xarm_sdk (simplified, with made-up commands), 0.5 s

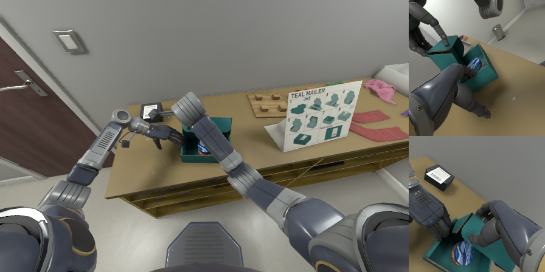R 522 63 1001, 17 0 -99, 98 12 16, 42, tips 14 17 124, 21 75 125, 4 75 125, -13 75 122, -28 77 109. L 490 160 867, 1 -27 -96, 0 96 -27, 96, tips 15 12 123, 21 -102 125, 4 -106 125, -13 -107 121, -28 -105 102. Base. Head -1 51. Camera 106 -1 1415, 63 -1 -78, -1 -100 0
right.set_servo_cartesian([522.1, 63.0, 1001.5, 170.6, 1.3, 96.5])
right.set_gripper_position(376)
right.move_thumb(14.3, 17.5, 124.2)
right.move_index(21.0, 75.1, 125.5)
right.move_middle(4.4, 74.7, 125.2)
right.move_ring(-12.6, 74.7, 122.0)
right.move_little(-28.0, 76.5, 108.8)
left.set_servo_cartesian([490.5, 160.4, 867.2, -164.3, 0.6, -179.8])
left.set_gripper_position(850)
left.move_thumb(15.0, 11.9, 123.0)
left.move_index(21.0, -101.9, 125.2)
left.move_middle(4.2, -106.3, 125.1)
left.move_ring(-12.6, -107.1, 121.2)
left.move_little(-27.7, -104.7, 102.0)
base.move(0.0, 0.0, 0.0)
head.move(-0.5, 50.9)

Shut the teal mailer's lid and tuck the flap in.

right.set_servo_cartesian([477.9, 63.3, 957.1, 157.5, 2.9, 95.7])
right.set_gripper_position(190)
right.move_thumb(15.2, 26.4, 123.3)
right.move_index(21.0, 69.9, 124.5)
right.move_middle(4.4, 72.0, 124.7)
right.move_ring(-12.6, 68.3, 122.0)
right.move_little(-27.3, 70.7, 108.8)
left.set_servo_cartesian([489.5, 164.6, 853.0, -167.9, 0.0, -179.7])
left.set_gripper_position(762)
left.move_index(21.6, -90.9, 128.0)
left.move_middle(3.1, -86.3, 127.1)
left.move_ring(-12.6, -106.9, 121.3)
left.move_little(-27.6, -104.9, 102.2)
base.move(0.1, 0.0, 0.0)
